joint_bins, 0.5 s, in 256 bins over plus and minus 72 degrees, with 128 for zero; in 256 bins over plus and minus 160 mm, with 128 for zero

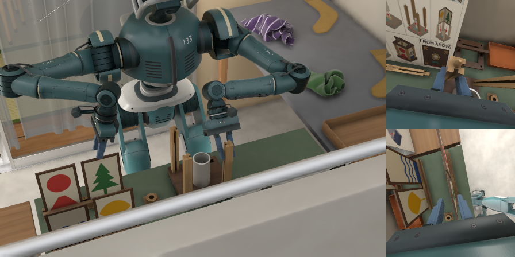R joints 121 69 -111 132 -86 102 150, 333 -315 226, 3 -27 -96, -100 0 -3, 32. L joints 78 31 -84 126 -138 95 87, 455 69 184, 64 -2 -76, -4 -100 0, 23. Torso joints 373. Base. Camera 1559 -474 1378, -70 27 -66, 36 93 0

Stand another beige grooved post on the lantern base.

128 128 128 128 128 128 128 75 126 128 126 127 125 126 129 0 128 128 128 128
